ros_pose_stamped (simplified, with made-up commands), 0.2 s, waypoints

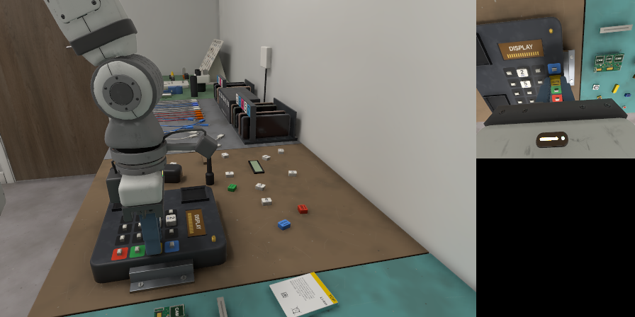R 411 -129 52, 1 0 -100, -23 -97 0, 19. Base. Camera 370 -506 339, 39 83 -40, 90 -43 0
pose: {position: {x: 0.4107, y: -0.1289, z: 0.0518}, orientation: {x: 0.993, y: -0.117, z: 0.004, w: 0.000}}
gripper: {position: 0.0194}
base: {forward: 0.0000, left: 0.0000, turn_left: 0.000}

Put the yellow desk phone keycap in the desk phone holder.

pose: {position: {x: 0.4099, y: -0.1288, z: 0.0516}, orientation: {x: 0.993, y: -0.117, z: 0.001, w: 0.000}}
gripper: {position: 0.0344}
base: {forward: 0.0001, left: 0.0000, turn_left: 0.000}
